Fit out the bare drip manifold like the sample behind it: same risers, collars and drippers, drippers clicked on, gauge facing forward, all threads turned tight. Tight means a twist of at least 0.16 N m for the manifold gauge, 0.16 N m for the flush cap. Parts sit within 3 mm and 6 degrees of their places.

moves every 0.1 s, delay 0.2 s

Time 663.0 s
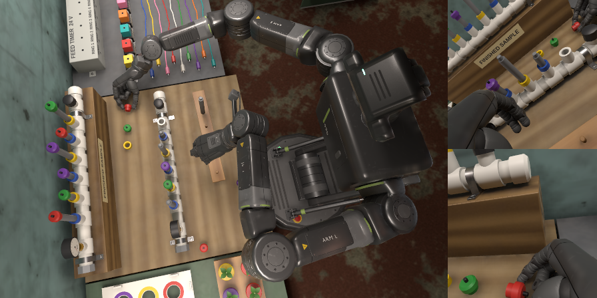C573 R414744360501568426400500500012t515527624i515565626m506544575r490540566l478539560e513703417 L488720312500600500598500519040t515481624i524426625m506425626r490460566l479461559e523667238

R502495499504500500500t501513497i502488496
R502490498510500500500m500500497r500500497l501500497
R501487497518501499500t501513497i501489497m500500497r500500497l501500497
R501489495525501499500i501489497m500500497r500500497
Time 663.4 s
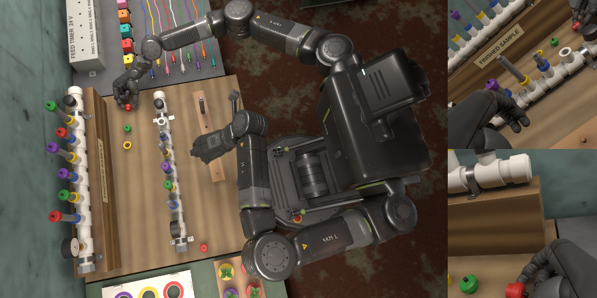C573 R414743360501571430400500500011t515527624i516563625m507544572r490540563l479539557e513700418 L488720312500600500598500519040t515481624i524426625m506425626r490460566l479461559e523667238

R501492494530501499500m500500497r500500497l500500498e487463486
R501494494533501499500m500500497r500500497l500500498
R501494495533502499500
R501495494533501499500m500500497r500501498l500501498
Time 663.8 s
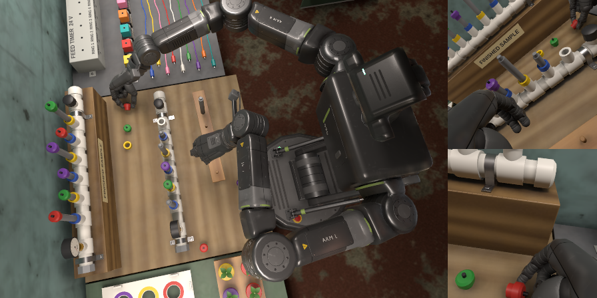C573 R414740360501591459400502501011t515528624i515564625m507544568r491540560l479539554e508687414 L488720312500600500598501519040t515481624i524426625m506425626r490460566l479461559e523667238

R501495494533501499500
R500495494533501499500m500500497
R500496494533501500500m500501498r499501499l500501499e484485456
R501498493533501500500e486489453
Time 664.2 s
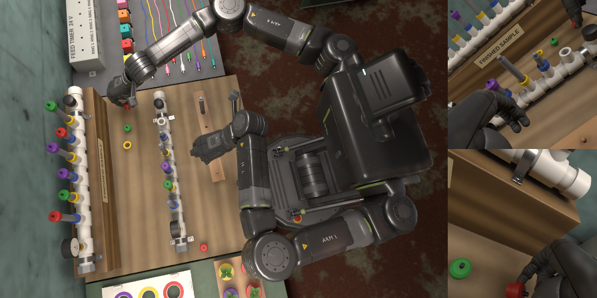C573 R414740359503600496400503504011t515528624i515564625m507544565r491540558l479540552e504681405 L488720312500600500598500519040t515481624i524426625m506425626r490460566l479461559e523667238

R501499493533501499500e488493448
R500500493533502499500r500501499l500501499
R500502493531501499500
R500505492529501499500
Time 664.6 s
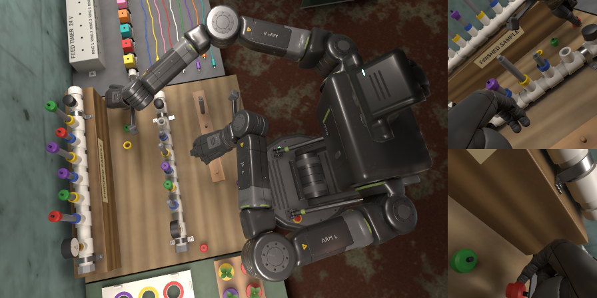C573 R414739359504592538400502506011t515528624i515564625m507545563r490541557l479541551e499676389 L488720312500600500598500519040t515481624i524426625m506425626r490460566l479461559e523667238

R500504494522501499500r500502499
R501502496512500500500
hold
hold
